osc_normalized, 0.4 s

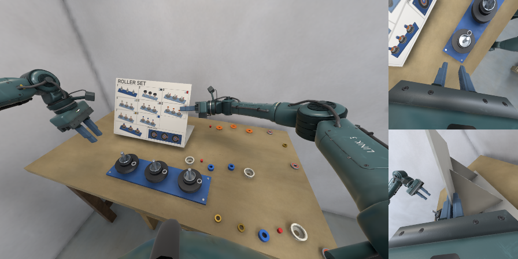R 662 -47 190, 34 93 -16, 78 -37 -51, 3. L 540 297 171, -3 -27 -96, -100 9 0, 28. Base. Camera 115 -13 492, 78 -12 -61, -16 -99 0

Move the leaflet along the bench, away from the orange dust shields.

[0.076, 0.170, -0.128, 0.000, 0.000, 0.000, 1.00, 0.000, 0.000, 0.000, 0.000, 0.000, 0.000, 0.50, 0.000, 0.000, 0.000]
